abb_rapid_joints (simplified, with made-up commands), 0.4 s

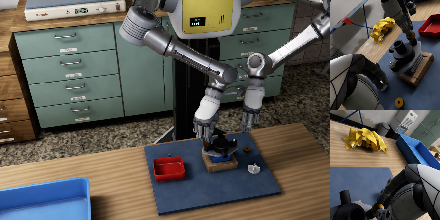R joints 92 34 -102 95 -117 83 -50, 604 -99 148, 0 1 -100, 73 -69 -1, 7, tips 17 39 134, 26 62 135, 7 62 135, -11 43 71. L joints 89 47 -124 126 14 -53 115, 537 70 134, 0 0 -100, -93 38 0, 53, tips 13 -16 134, 25 -85 135, 7 -85 135, -11 -43 71. Torso joints 742. Base. Camera 1642 -366 1061, -80 9 -59, 13 99 -3
T_ROB_R: MoveAbsJ [91.8,34.4,-102.2,95.0,-117.0,82.5,-50.3], v10, fine, tool0;
T_ROB_R: g_MoveTo 7.2;
T_ROB_R: Set_thumb [16.6,38.8,133.9];
T_ROB_R: Set_index [25.5,62.1,135.3];
T_ROB_R: Set_middle [6.9,62.3,135.2];
T_ROB_R: Set_ring [-11.0,43.5,71.5];
T_ROB_L: MoveAbsJ [89.5,47.0,-123.7,126.5,14.4,-53.1,115.2], v10, fine, tool0;
T_ROB_L: g_MoveTo 53.4;
T_ROB_L: Set_thumb [12.9,-15.7,133.7];
T_ROB_L: Set_index [25.4,-85.2,135.5];
T_ROB_L: Set_middle [6.6,-85.4,135.2];
T_ROB_L: Set_ring [-10.7,-43.4,71.1];
Set_torso [741.8];
Set_base [0.0,0.0,0.0];

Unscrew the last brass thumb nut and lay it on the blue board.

T_ROB_R: MoveAbsJ [90.9,30.5,-101.0,87.5,-109.8,90.0,-40.4], v80, fine, tool0;
T_ROB_R: g_MoveTo 7.1;
T_ROB_R: Set_thumb [16.8,38.7,133.9];
T_ROB_R: Set_index [25.9,62.3,135.9];
T_ROB_R: Set_ring [-10.7,43.3,71.8];
T_ROB_L: MoveAbsJ [89.6,47.1,-123.7,126.6,14.5,-53.2,115.2], v10, fine, tool0;
T_ROB_L: g_MoveTo 53.1;
T_ROB_L: Set_thumb [12.8,-15.6,133.8];
T_ROB_L: Set_index [25.3,-85.4,135.5];
T_ROB_L: Set_middle [6.6,-85.5,135.2];
T_ROB_L: Set_ring [-10.7,-43.6,70.9];
Set_torso [740.8];
Set_base [-0.1,0.0,0.0];
